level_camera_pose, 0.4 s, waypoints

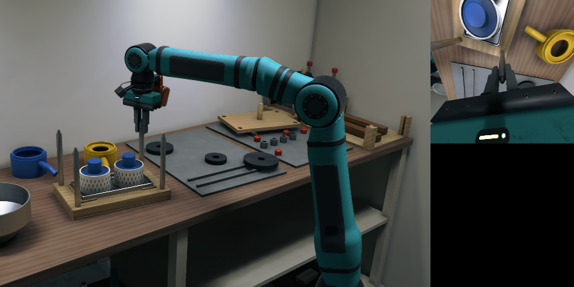R -198 575 1582, 0 100 -1, -88 0 47, 15. Base. Camera 749, 2 36 93, 100 -6 0
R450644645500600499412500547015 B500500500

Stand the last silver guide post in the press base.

R451643646500600499411500547034
